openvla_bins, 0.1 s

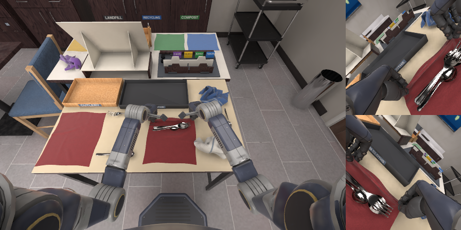R 103 12 794, 0 56 83, -21 -81 55, 0, tips 15 38 125, 21 49 125, 4 47 125, -12 47 122, -28 49 110. L -104 24 805, 0 57 82, -20 81 -56, 0, tips 15 -41 125, 21 -54 126, 4 -50 126, -13 -47 122, -28 -49 110. Base. Head 0 56. Camera 706, 0 -56 -83

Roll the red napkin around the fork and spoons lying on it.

128 128 126 128 128 128 0 128 128 128 128 128 128 128 128 128 128 128 128 128 128 128 128 127 125 128 128 128 0 128 128 128 128 128 128 128 128 128 128 128 128 128 128 128 128 128 128 128 128
